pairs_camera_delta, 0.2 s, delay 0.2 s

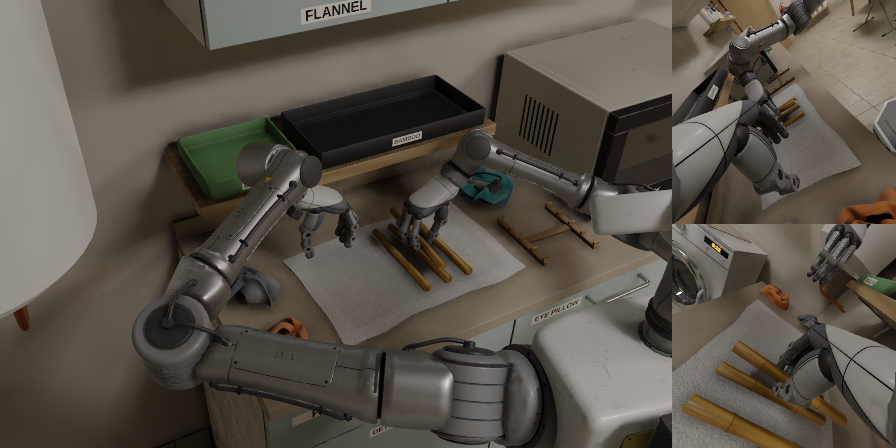R 186 39 1492, -8 82 57, -89 20 -42, 15, tips 16 35 134, 25 67 135, 6 67 135, -11 66 131. L -14 40 1290, 1 80 60, -85 33 -42, 60, tips 12 -13 134, 25 -89 135, 6 -89 135, -11 -89 131. Base. Camera 996, -1 -80 -61

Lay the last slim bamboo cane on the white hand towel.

R: position x=-10 y=+4 z=-4 rotation rx=+0.1 ry=-2.7 rz=-2.8 grip=-15 thumb thumb_x=+0 thumb_y=+19 thumb_z=-7 index index_x=-1 index_y=-10 index_z=-3 middle middle_x=+0 middle_y=-3 middle_z=-1 ring ring_x=+0 ring_y=-4 ring_z=-1 | L: position x=+0 y=+0 z=+0 grip=+1 thumb thumb_x=+0 thumb_y=+0 thumb_z=+0 index index_x=+0 index_y=+0 index_z=+0 middle middle_x=+0 middle_y=+0 middle_z=+0 ring ring_x=+0 ring_y=+0 ring_z=+0 | base forward=+0 left=+0 turn_left=+0.0
